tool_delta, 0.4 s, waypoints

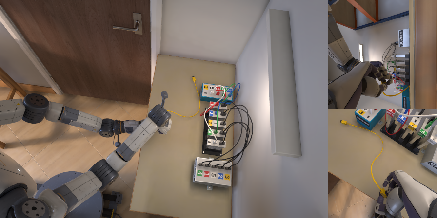R 3 1125 422, -54 81 23, 82 57 -8, 16, tips 17 25 107, 17 68 107, 7 44 68, -10 41 60, -22 41 54. L -2 1121 412, 84 23 49, -52 59 62, 0, tips 15 -40 124, 16 -59 125, 7 -45 63, -10 -43 56, -22 -41 51. Base. Camera 2000, 4 91 40, 100 -4 0

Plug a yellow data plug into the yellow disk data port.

R493503466498502493499t500499500i500500500m500500505r500501504l500499504 L500500500500500500501t502484494i502515494m500501501r500500500l500500500 B500500500
